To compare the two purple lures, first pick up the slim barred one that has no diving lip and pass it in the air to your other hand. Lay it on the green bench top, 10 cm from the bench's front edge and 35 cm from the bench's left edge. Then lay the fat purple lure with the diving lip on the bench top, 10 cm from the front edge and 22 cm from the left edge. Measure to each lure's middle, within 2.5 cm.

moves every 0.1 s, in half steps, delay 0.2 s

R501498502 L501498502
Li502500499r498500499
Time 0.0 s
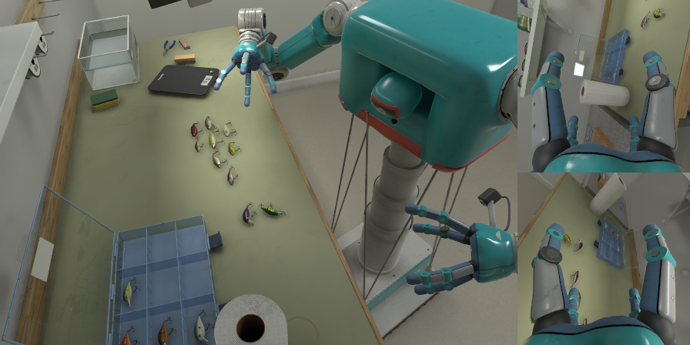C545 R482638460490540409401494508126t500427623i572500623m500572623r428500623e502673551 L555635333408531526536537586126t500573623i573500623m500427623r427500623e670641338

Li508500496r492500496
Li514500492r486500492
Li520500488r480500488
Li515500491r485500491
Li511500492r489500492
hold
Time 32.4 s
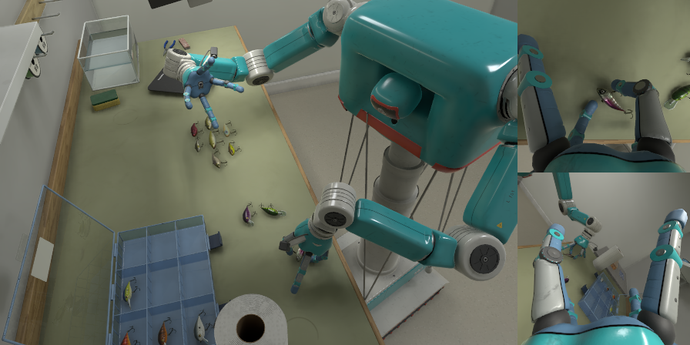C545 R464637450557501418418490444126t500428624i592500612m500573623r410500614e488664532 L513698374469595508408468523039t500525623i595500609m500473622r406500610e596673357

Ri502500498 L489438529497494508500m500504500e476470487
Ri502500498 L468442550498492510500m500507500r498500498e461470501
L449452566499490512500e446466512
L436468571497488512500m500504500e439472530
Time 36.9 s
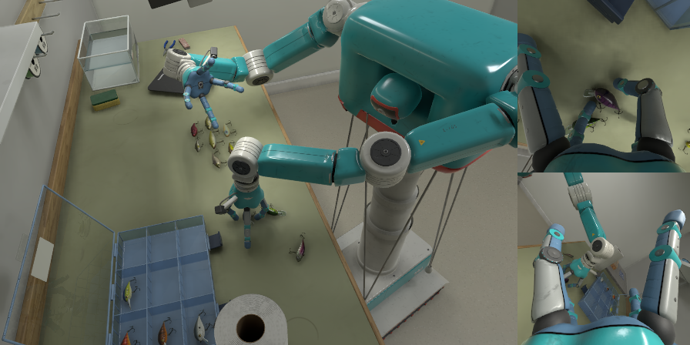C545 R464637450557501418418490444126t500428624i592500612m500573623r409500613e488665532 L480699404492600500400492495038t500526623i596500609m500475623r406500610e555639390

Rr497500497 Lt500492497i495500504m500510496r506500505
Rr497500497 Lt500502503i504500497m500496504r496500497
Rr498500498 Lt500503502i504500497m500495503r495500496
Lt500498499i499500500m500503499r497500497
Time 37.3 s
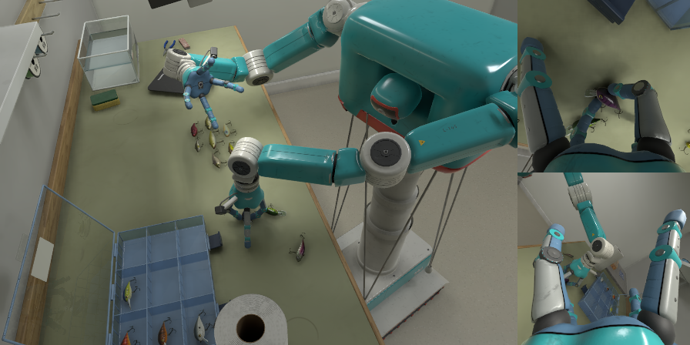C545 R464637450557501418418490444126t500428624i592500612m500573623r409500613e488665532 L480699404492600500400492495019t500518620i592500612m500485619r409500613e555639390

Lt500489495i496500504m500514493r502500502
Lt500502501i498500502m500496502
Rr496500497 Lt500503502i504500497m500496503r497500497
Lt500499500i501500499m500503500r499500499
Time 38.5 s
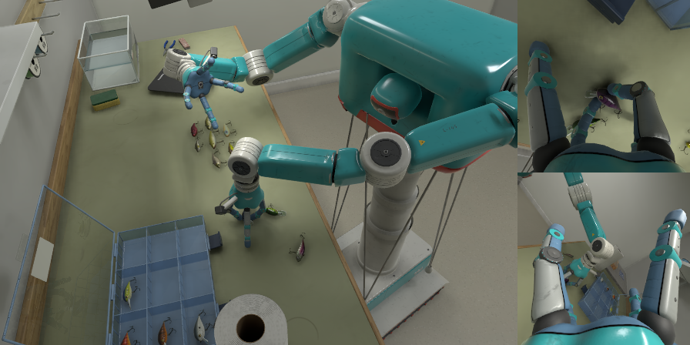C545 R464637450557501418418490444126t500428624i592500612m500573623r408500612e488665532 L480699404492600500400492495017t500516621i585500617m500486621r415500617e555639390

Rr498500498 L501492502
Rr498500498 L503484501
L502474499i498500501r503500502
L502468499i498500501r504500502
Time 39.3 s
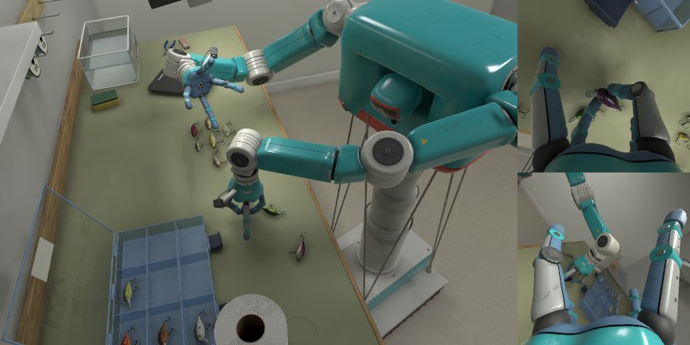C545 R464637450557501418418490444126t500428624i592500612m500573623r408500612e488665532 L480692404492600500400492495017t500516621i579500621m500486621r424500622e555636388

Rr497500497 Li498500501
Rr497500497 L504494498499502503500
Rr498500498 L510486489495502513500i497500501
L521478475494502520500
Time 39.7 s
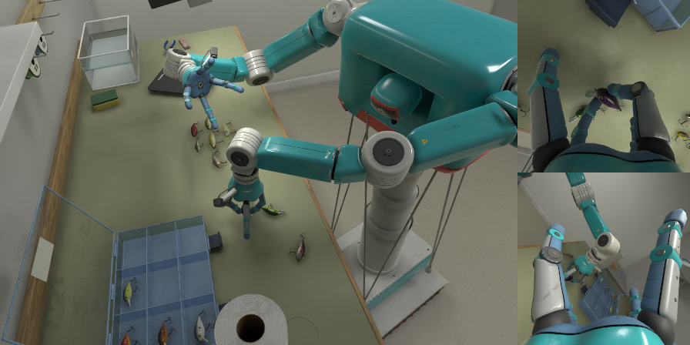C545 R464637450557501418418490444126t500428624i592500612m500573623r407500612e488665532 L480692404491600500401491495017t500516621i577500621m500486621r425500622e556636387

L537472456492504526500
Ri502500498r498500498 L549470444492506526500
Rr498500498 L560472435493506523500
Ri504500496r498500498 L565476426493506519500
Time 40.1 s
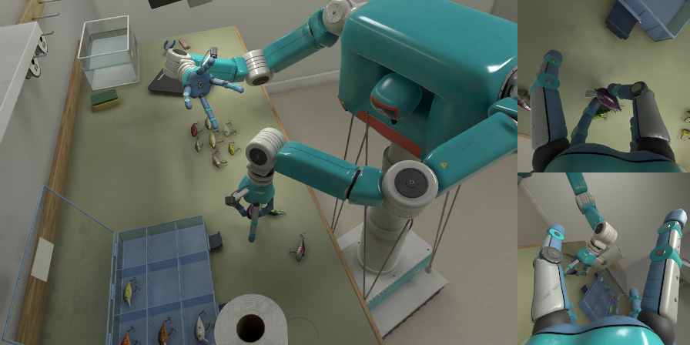C545 R464637450557501418418490444126t500428624i592500612m500573623r408500613e488665532 L486687394473596494404473499016t500516621i575500622m500486621r425500622e566642365

L567482421494506511500e579514419
L564486420496508506500e578510431
L563492418498506501500
L562498416500506496500
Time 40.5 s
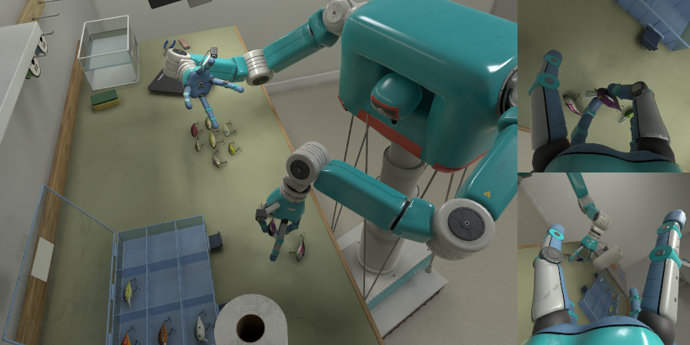C545 R464637450557501418418489444126t500428624i592500612m500573623r410500614e488664532 L500683377463592492407463505016t500516621i575500622m500486621r425500622e583644347

L561504417500506491500
L558510416501506484500
L549520420504506476500
L539530427504506470500
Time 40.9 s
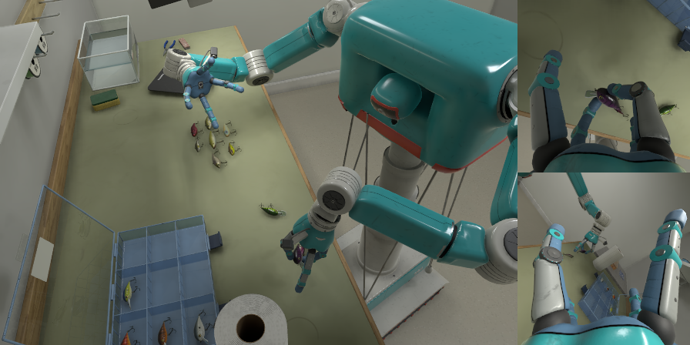C545 R464637450557501418418490444126t500428624i592500612m500573623r410500614e488665532 L514684358469595494405469509016t500516621i575500622m500486621r425500622e598643336

Ri502500498 L524534447503506468500
L508532465504506471500
Ri504500496 L499528483504504476500
L496520491502502481500
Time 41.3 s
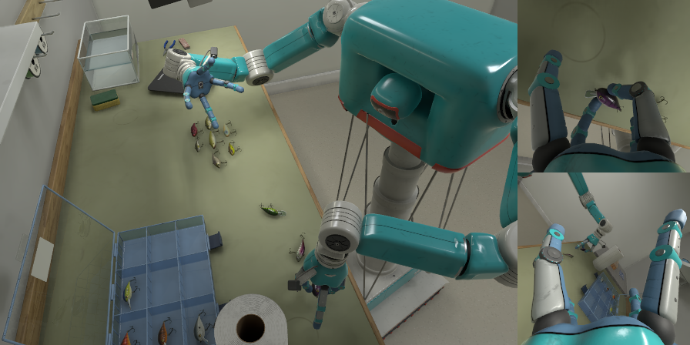C545 R464637450557501418418490444126t500428624i592500613m500573623r410500614e488665532 L520692345491600498401491513016t500516621i575500622m500486621r425500622e597641336

L499518498
L500516500499500498500
L503514501
L501508502500500500500
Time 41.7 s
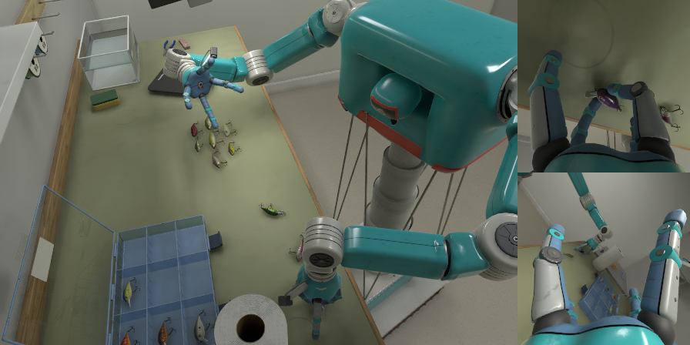C545 R464637450557501418418490444126t500428624i592500612m500573623r410500614e488665532 L519697344500600500401500514016t500516621i575500622m500486621r425500622e592642339

L501504502
hold
Ri502500498
Lt500490495m500510496
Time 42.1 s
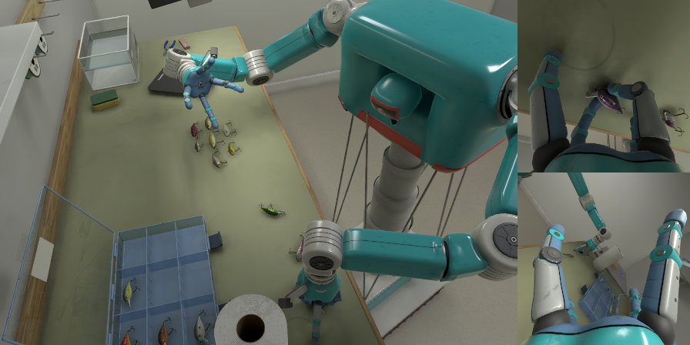C545 R464637450557501418418489444126t500428624i592500612m500573623r410500614e488665532 L519698344500600500401500514016t500517622i575500622m500487620r425500622e592642339

hold
Ri502500498 Lt500495498m500505498
Lt500501500m500501500
Lt500502500m500499500
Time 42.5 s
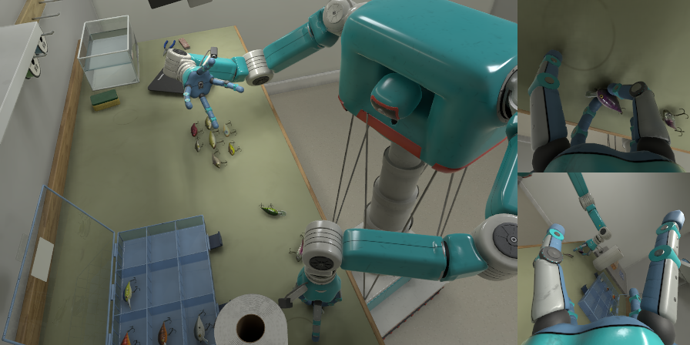C545 R464637450557501418418489444126t500428624i591500613m500573623r410500614e488665532 L519698344500600500401500514016t500517622i575500622m500487620r425500622e592642339

Lt500502500m500497500
Ri504500497 Lt500502499m500497500
Lm500497500
Lt500501500
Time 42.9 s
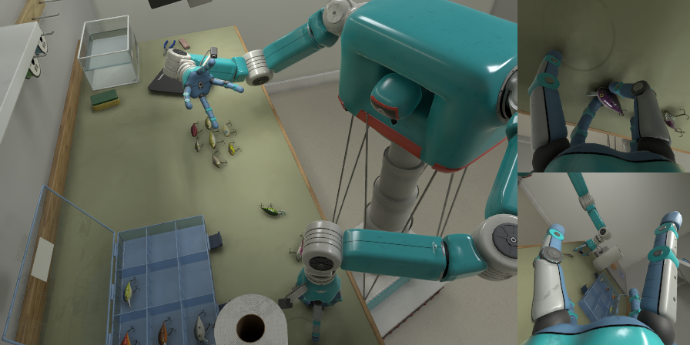C545 R464637450557501418418490444126t500428624i590500614m500573623r410500614e488665532 L519699344500600500401500514021t500520622i575500622m500486620r425500622e592643339

Ri503500497 Li505500498m500496501r495500498
Ri503500497 L503488501t500509501i510500495m500488502r490500495
Ri503500497 L503472501499500503500t500518501i512500494m500479503r486500492
Ri502500498 L508452503496500506500t500525501i511500493m500472502r487500492
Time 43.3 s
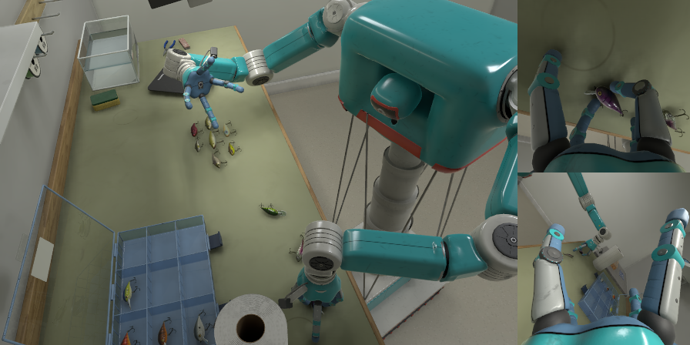C545 R464637450557501418418490444126t500428624i593500612m500573623r410500614e488665532 L519698344500600500401500514028t500523622i579500620m500481621r421500620e592642339

L515440509492500512500t500528500i511500492m500469501r489500492
L520438510491500519500t500527500i509500493m500469500r492500494
Ri502500498 L526442514489500523500t500525500i507500494m500473500
Ri502500498 L529446515486500526500t500517500m500479499r497500497
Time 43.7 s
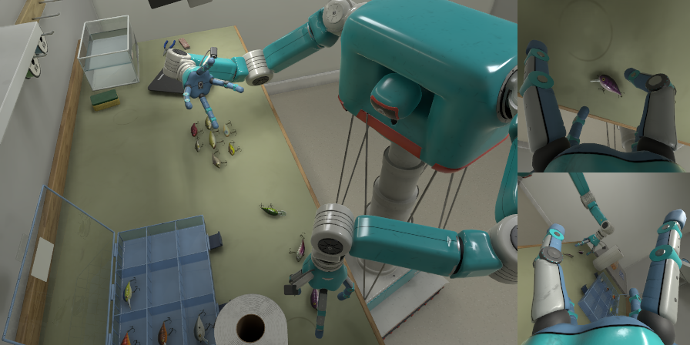C545 R464637450557501418418490444126t500428624i592500612m500573623r410500614e488665532 L522687345490599495401491514093t500554623i592500612m500448624r407500611e598638335

Ri502500498 L529452515484500527500i503500498
L526462514486500526500t500505500r499500499
L525468515489500525500t500503500m500499500r497500497
Ri504500497 L521476512491500519500t500501500r497500497
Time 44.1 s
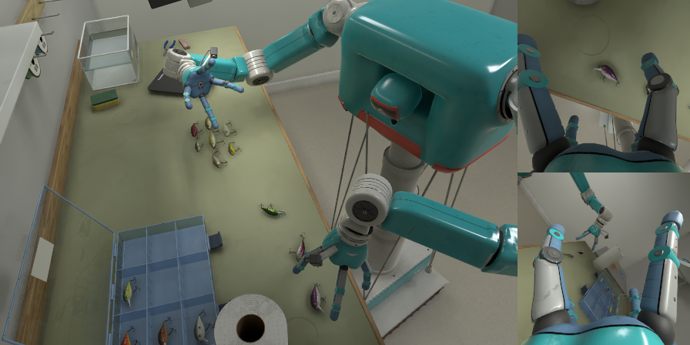C545 R464637450557501418418489444126t500428624i590500614m500573623r410500614e488665532 L527676348470594484405473516126t500572623i597500608m500427623r407500611e610635330

L518480509491500515500r497500497
L511486506494500511500r497500497
Ri503500497 L506492504
Ri503500497
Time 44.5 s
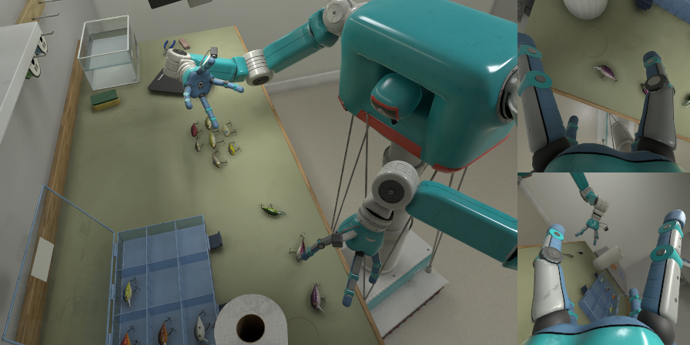C545 R464637450557501418418489444126t500428624i593500612m500573623r410500614e488665532 L530672350459588478409462518126t500573623i597500608m500427623r406500611e616635328

Ri503500497
Ri502500498
hold
hold
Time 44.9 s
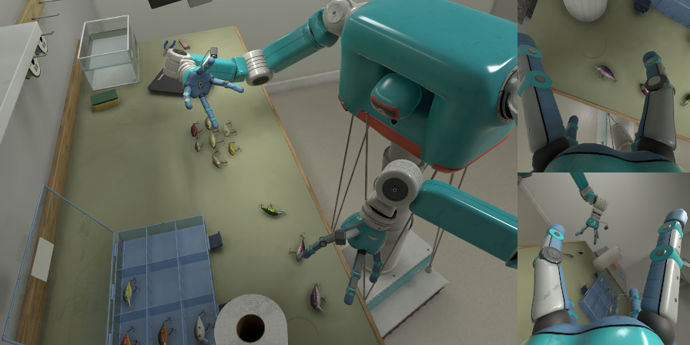C545 R464637450557501418418490444126t500428624i593500612m500573623r410500614e488665532 L530672350458588478409462518126t500573623i597500608m500427623r406500611e616635328

Ri504500496
hold
hold
hold
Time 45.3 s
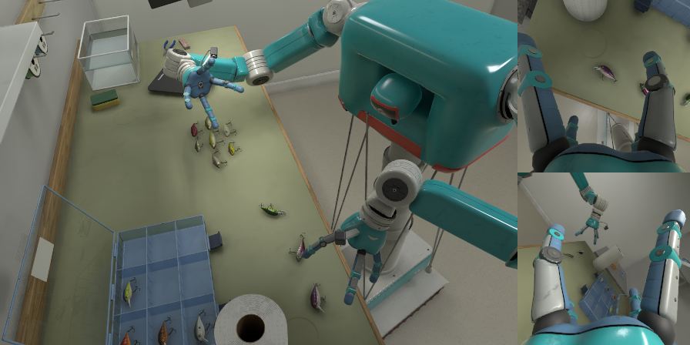C545 R464637450557501418418490444126t500428624i592500612m500573623r410500614e488665532 L530672350459588478409462518126t500573623i597500608m500427623r406500611e616635328

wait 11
Lr497500497
hold
hold
hold
hold
hold
hold
hold
hold
hold
hold
Ri502500498
done
